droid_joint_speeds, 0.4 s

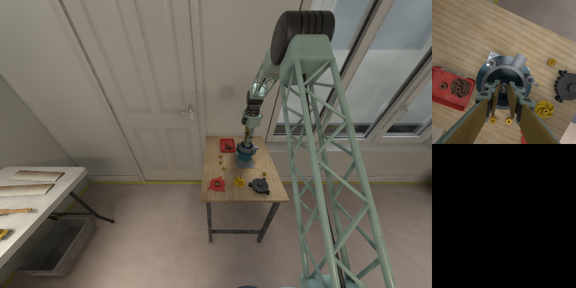R joints 1 49 85 0 47 74, 916 -19 181, -1 0 -100, -97 -26 1, 19. Torso joints 147. Base. Camera 67 210 830, 79 0 -61, 0 -100 0

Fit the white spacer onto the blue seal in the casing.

[0.00, 0.03, 0.01, 0.00, -0.03, 0.00, 0.94, 0.000, 0.000, 0.000, 0.000]
